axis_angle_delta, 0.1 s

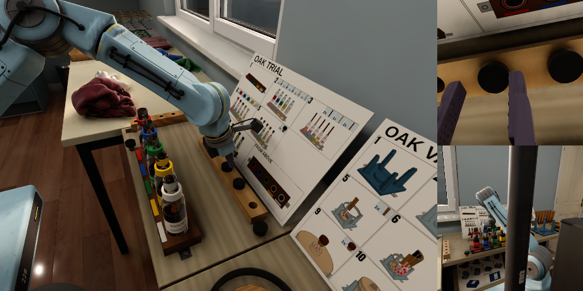R 689 -19 65, 34 0 -94, 2 -100 1, 42. Base. Camera 460 -444 477, 33 73 -60, 91 -41 1

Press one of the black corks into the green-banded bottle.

position: 0.0 0.0 -0.1
base: 0.0 0.0 0.0
